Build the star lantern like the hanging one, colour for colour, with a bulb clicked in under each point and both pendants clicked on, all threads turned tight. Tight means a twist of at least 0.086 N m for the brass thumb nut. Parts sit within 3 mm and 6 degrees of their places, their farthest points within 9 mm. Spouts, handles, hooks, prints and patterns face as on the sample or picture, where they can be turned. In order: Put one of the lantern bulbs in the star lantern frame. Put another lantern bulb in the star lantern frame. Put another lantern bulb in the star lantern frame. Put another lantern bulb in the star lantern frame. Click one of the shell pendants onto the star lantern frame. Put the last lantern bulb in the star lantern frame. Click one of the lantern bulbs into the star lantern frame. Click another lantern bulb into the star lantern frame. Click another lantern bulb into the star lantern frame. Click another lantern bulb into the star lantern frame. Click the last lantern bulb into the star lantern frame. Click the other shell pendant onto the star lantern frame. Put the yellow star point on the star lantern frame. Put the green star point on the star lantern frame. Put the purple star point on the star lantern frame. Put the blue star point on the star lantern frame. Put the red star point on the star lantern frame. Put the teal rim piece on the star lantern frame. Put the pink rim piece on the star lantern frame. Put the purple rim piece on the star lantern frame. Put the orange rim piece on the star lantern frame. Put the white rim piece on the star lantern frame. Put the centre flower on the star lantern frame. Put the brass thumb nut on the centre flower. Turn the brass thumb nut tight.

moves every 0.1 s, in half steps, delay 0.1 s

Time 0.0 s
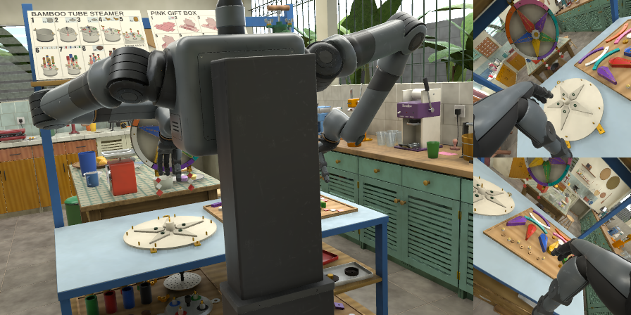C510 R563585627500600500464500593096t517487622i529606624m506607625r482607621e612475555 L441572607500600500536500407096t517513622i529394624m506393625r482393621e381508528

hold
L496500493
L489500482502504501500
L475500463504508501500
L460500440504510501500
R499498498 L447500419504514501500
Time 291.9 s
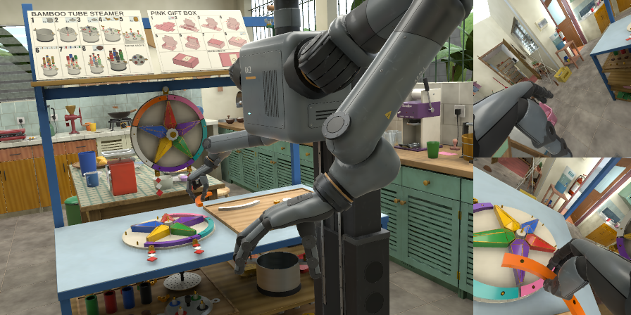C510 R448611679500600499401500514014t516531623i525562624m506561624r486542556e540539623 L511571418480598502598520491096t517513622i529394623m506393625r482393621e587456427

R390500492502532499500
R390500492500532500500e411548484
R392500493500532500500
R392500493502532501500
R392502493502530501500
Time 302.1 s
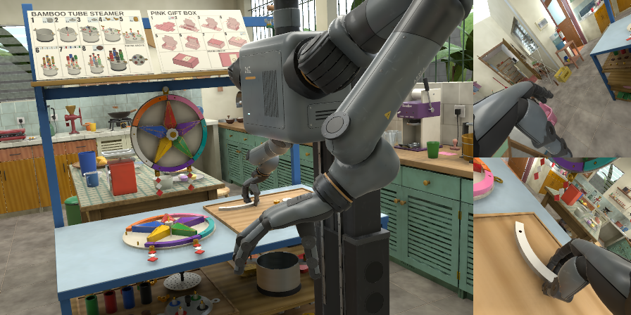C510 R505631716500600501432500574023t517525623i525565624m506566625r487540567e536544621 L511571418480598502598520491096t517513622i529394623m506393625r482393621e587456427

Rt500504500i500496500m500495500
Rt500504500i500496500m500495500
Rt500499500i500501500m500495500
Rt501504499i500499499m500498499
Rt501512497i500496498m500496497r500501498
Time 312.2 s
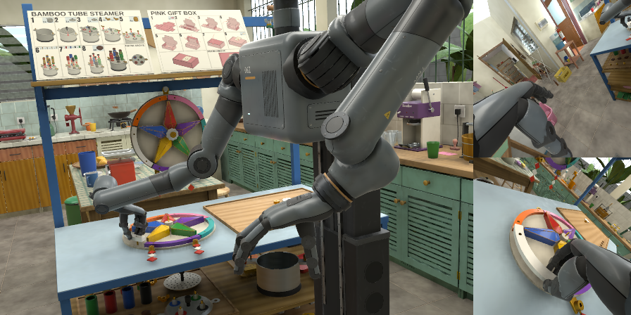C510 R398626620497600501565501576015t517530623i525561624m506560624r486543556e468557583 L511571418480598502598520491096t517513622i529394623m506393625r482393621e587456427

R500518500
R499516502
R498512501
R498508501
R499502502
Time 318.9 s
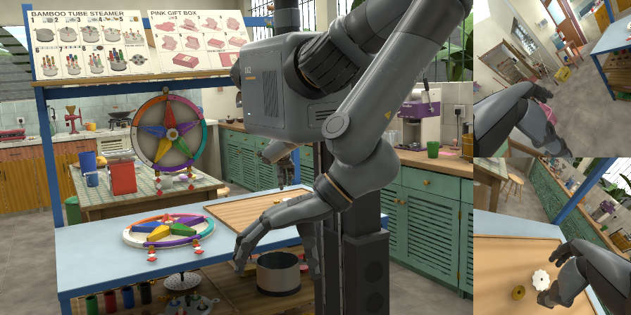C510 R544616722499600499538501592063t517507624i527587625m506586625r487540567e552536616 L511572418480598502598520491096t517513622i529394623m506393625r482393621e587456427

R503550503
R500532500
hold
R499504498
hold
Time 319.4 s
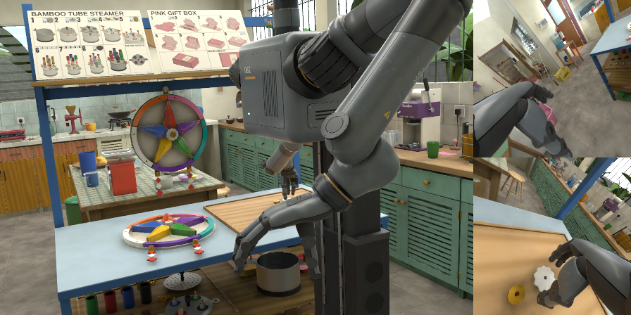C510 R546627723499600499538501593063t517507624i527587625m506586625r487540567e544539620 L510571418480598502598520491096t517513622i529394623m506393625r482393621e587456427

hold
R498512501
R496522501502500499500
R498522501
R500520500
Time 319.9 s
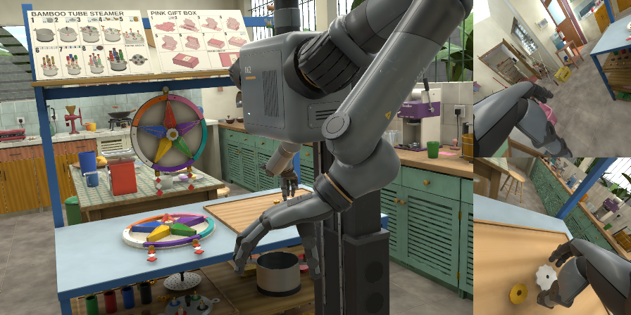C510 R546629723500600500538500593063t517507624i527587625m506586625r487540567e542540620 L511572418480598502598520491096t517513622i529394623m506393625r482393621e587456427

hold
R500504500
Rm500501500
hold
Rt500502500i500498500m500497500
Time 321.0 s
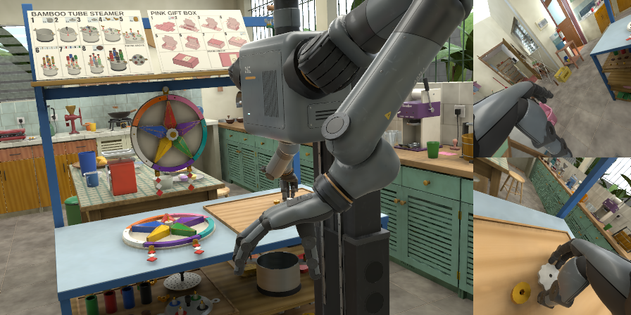C510 R546632723500600501538499593056t517508624i527582625m506580625r487540567e540541621 L511572418480598502598520491096t517513622i529394623m506393625r482393621e587456427

Rt500505500i500495500m500495500
Ri500495500m500495500
Rt500505500i499494500m500495500
Rt500501500i499494500m500499500
Ri499494500m500501500
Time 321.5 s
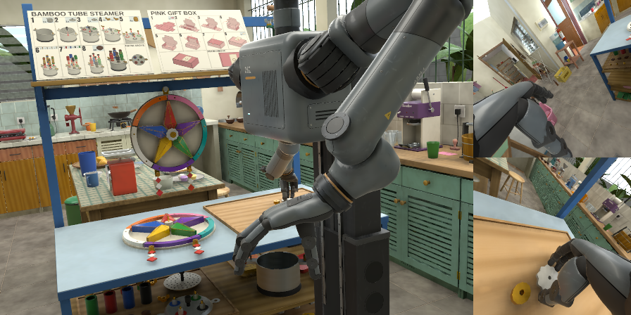C510 R546632723500600501538499593048t517510624i526576625m506574625r487540567e540541621 L511572418480598502598520491096t517513622i529394623m506393625r482393621e587456427

Ri499493500
Rt500505500i500496499m500497499
Rt501513499i499493498m500493498r500500498
Rt501521497i499490497m500490497r500500497
Rt502523497i499490498
Ri499490498m500490498r500500497
Rr500500497
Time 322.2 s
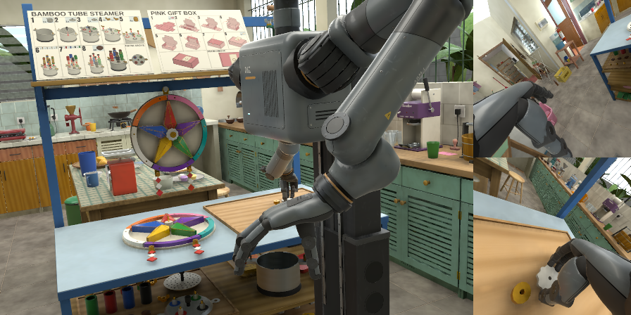C510 R545632723500600501538500593044t517512624i526572625m506572624r487540564e540541621 L511572418480598502598520491096t517513622i529394623m506393625r482393621e587456427

hold
Ri499490498r500500497
hold
R500500500
R500490500r500501498
R500474500500500500500
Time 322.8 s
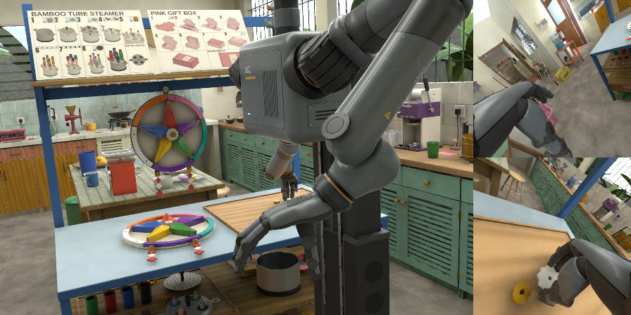C510 R545632723500600500538500593044t517512624i526572625m506572625r487540560e540541621 L511572418480598502598520491096t517513622i529394623m506393625r482393621e587456427

R500446500
R497426495r500501498
R481424486500502500500
R461434476500506500500
R436460464498508499500
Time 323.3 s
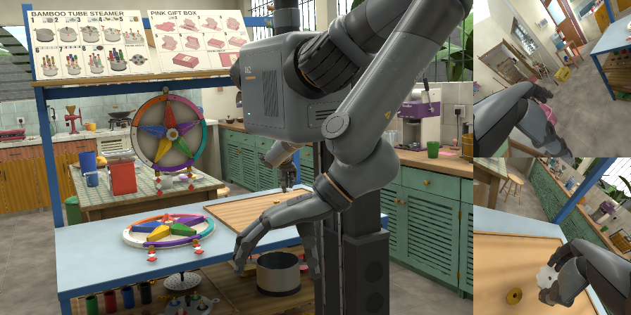C510 R544617722500600501538499592044t517512624i526572625m506572625r487542557e551537616 L511571418480598502598520491096t517513622i529394623m506393625r482393621e587456427

R416484452498512499500
R405498447499514502500e492524477
R406502445499514502500
R406502445498512499500
R408502445498512499500
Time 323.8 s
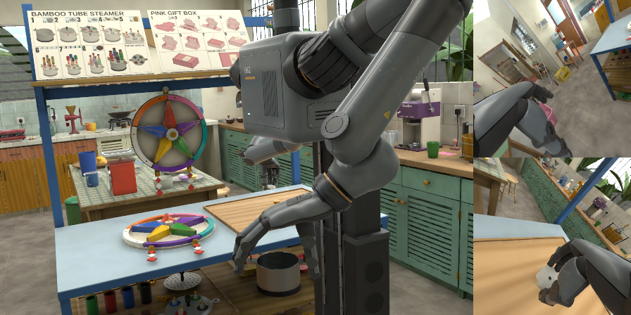C510 R522611710500600501548499587044t517512624i526572625m506572625r487542556e552541609 L510571418480598502598520491096t517513622i529394623m506393625r482393621e587456427

R408502445498514499500
R408502445500514500500
R405502447500512500500e459528496
R406502445498512499500e454526501
R408500445498514499500e448528499
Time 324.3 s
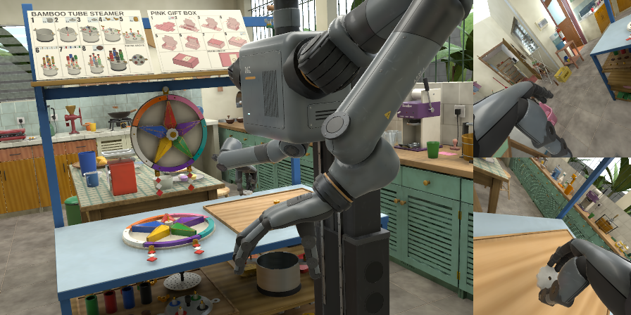C510 R497612694500600501559499581044t517512624i526572625m506572625r487542556e542550606 L511571418480598502598520491096t517513622i529394623m506393625r482393621e587456427

R408500445500514500500e442528497
R407500447500514500500e439526496
R407500447500514500500e434524497
R408502445498512499500
R408502445498512499500
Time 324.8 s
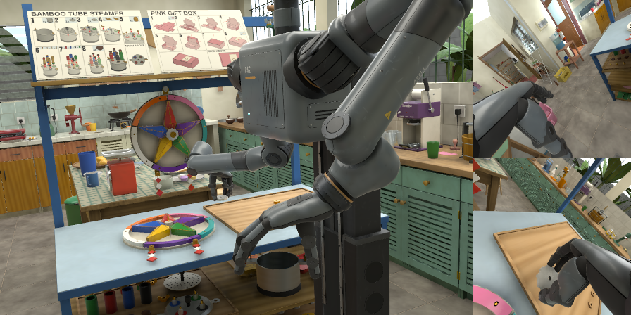C510 R472611680500600501569500572044t517512624i526572625m506572625r487542556e526557605 L511571418480598502598520491096t517513622i529394623m506393625r482393621e587456427

R408500445500514500500
R408500445499514502500
R408500445499512502500
R408500445500512500500e419502491
R409502448500514500500e417498490
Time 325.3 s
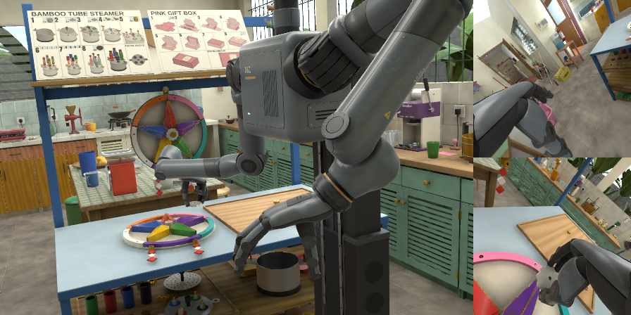C510 R447611664499600500578500563044t517512624i526572625m506572625r487542556e505562602 L511571418480598502598520491096t517513622i529394623m506393625r482393621e587456427

R414502451498512499500e419494486
R427504457498510499500e431492486
R443508466500508500500
R466512480499506502500
R484512489
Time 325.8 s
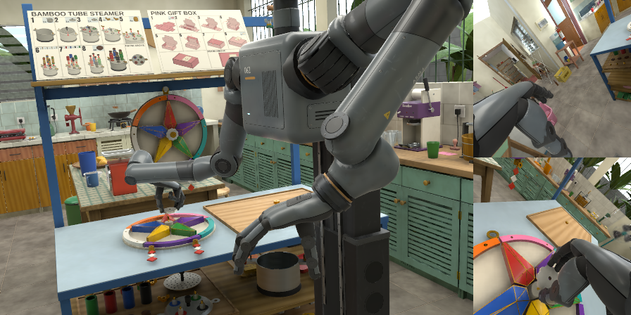C510 R425613652500600500584500554044t517512624i526572625m506572625r487542556e485560598 L510572418480598502598520491096t517513622i529394623m506393625r482393621e587456427

R495508496
hold
hold
R500500500
R502502501
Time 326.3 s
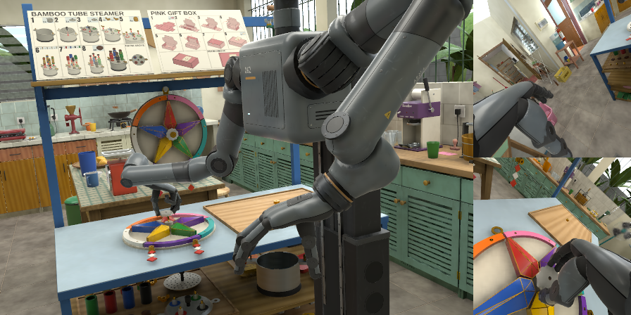C510 R423614651499600500584501554044t517512624i526572625m506572625r487542556e482560598 L511571418480598502598520491096t517513622i529394623m506393625r482393621e587456427

R504504501501500498500
R507508504499500496500
R507512504497500497500
R505518504497498497500
R502522501
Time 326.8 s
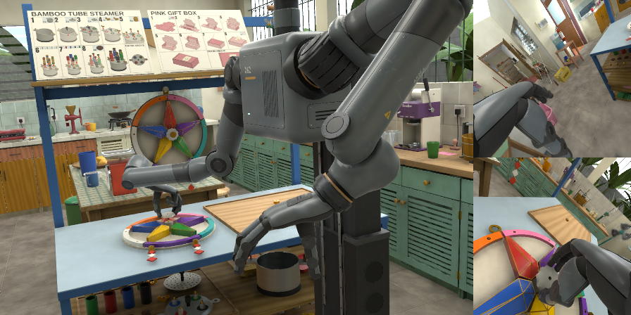C510 R425617651501600498584500554044t517512624i526572625m506572625r487542556e482560598 L511571418480598502598520491096t517513622i529394623m506393625r482393621e587456427

R500522500500500500500
R501518498
R500512500
R500506500
hold
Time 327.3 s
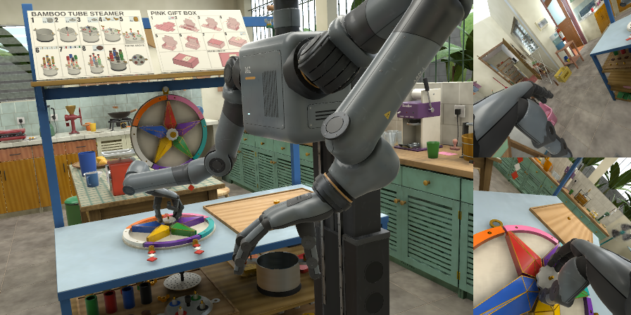C510 R425621651502600498584499554044t517512624i526572625m506572625r487542556e481559598 L511572418480598502598520491096t517513622i529394623m506393625r482393621e587456427

hold
Rt501511499i500495499m500495498
Rt500499500i500499500m500499500
R502498501i500501500m500501500
Rt500499500i500502500m500502500
Rt500499500i500503500m500503500
Rt500498500i500503500m500503500
Rt500494500i501510500m500511500r500499504
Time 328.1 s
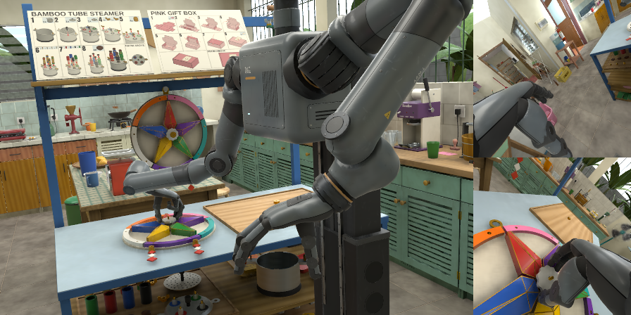C510 R425621651502600498584499554049t516509624i526574625m506574625r487542556e481559598 L511571418480598502598520491096t517513622i529394623m506393625r482393621e587456427

Rt500497500m500509500r500498506
Rt500501500r500499508
Rt500504500
Rr500500504
hold
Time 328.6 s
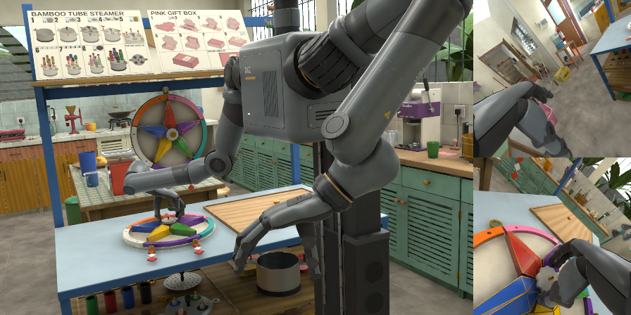C510 R425621651502600498584499554060t516507624i527584625m506584625r487541564e481559598 L511572418480598502598520491096t517513622i529394623m506393625r482393621e587456427

R500494500r500500502
R500484500r500500501
R500472500
R500462500
R500462500
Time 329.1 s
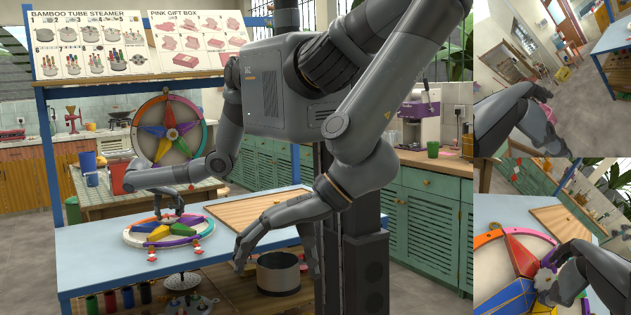C510 R425618651502600498584499554059t516509624i527584625m506584625r487540567e482560598 L511571418480598502598520491096t517513622i529394623m506393625r482393621e587456427

R500472500
R500484500
hold
hold
hold
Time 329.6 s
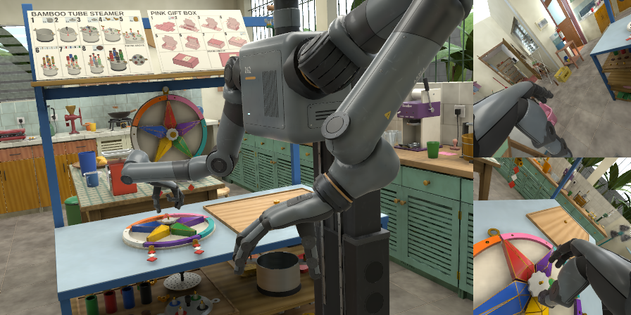C510 R425612651502600498584499554059t516509624i527584625m506584625r487540567e483560598 L511572418480598502598520491096t517513622i529394623m506393625r482393621e587456427

R510500507t500505500i499494500m500494500
R525500516t500511500i499489500m500489500
R548500527t500503500i500498500m500498500
R568500539500498500500t501510499i500496500m500496499r500500498
R583500550t500502500i500497500m500497500r500499500e570506519
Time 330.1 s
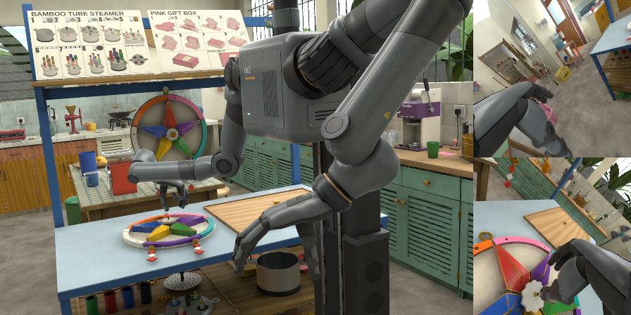C510 R432612656502600498584499554046t516516624i526578625m506578625r487540567e487561599 L510572418480598502598520491096t517513622i529394623m506393625r482393621e587456427

R588500554t500503500m500495500r500500501e573502520
R590500554501498502500t500502500i500498500m500498500r500500501e573500515
R591500552t501511498i500495499m500495498r500501498e569496512
R591500552t500501500i500499500m500499500r500500499e565494513
R590500554t500507499i500495499m500495499r500500499
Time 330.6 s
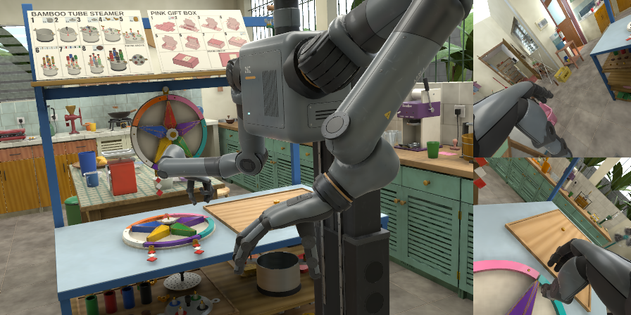C510 R456612670501600499583500555031t517524623i526572624m506572624r487541566e506561603 L511571418480598502598520491096t517513622i529394623m506393625r482393621e587456427

R590500554500498500500t499496501i500501500m500502501r500500501
R590500554r500500501
R590500554
R591500552502498501500e553482512
R591500552e553478512
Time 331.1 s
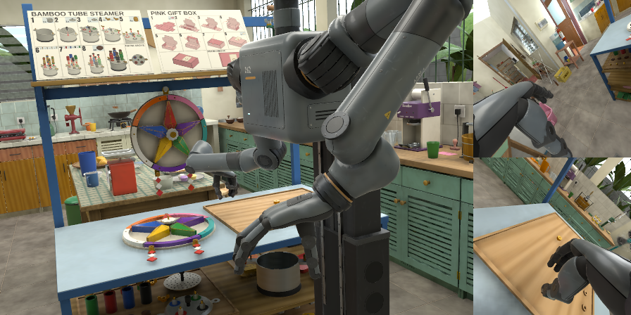C510 R481612685501600499583500556034t516522624i526572624m506573625r487540566e521558606 L511571418480598502598520491096t517513622i529394623m506393625r482393621e587456427

R591498552e545480511
R589500552e540480512
R588500554500498500500
R590498556502498501500
R590498554
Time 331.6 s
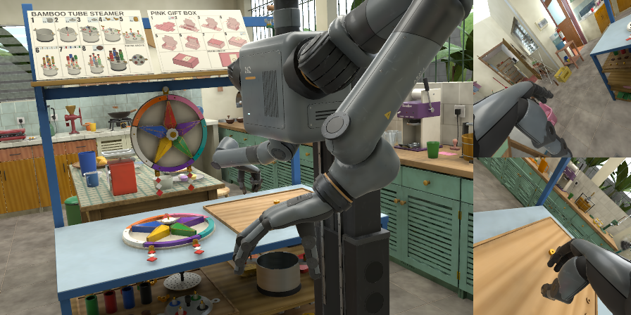C510 R506612700500600499582500558035t516521624i526572624m506573625r487540566e534553610 L511571418480598502598520491096t517513622i529394623m506393625r482393621e587456427

R589500552502498501500
R589504552
R578520546
R560538537
R537552522
